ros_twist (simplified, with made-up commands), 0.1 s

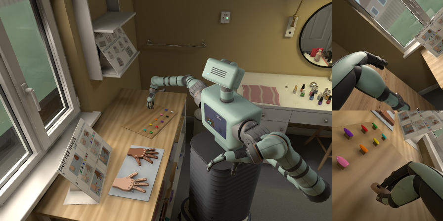R 167 -686 834, 0 0 -100, 87 50 0, 11, tips 12 26 104, 18 49 106, 3 51 105. L 355 362 1250, 38 -17 -91, -82 38 -42, 81, tips 13 10 103, 18 -89 104, 3 -90 105. Base. Camera 783 802 1930, -37 -73 -58, -88 47 -3

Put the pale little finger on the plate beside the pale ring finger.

right_twist: {linear: {x: 0.124, y: 0.197, z: 0.045}, angular: {x: 0.00, y: 0.00, z: 0.00}}
right_gripper: {position: 0.000}
right_thumb: {thumb_x: 0.000, thumb_y: 0.000, thumb_z: 0.000}
right_index: {index_x: 0.000, index_y: 0.000, index_z: 0.000}
right_middle: {middle_x: 0.000, middle_y: 0.000, middle_z: 0.000}
left_twist: {linear: {x: 0.000, y: 0.000, z: 0.000}, angular: {x: 0.00, y: 0.00, z: 0.00}}
left_gripper: {position: 0.081}
left_thumb: {thumb_x: 0.000, thumb_y: 0.000, thumb_z: 0.000}
left_index: {index_x: 0.000, index_y: 0.000, index_z: 0.000}
left_middle: {middle_x: 0.000, middle_y: 0.000, middle_z: 0.000}
cmd_vel: {linear: {x: 0.000, y: 0.000}, angular: {z: 0.00}}
